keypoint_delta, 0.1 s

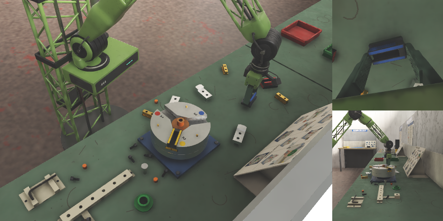R 355 792 854, 0 100 0, -55 0 -84, 69. Base. Camera 838, 2 72 70, 100 -2 0

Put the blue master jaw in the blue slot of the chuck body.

R500488500495500492505500508 B500500500
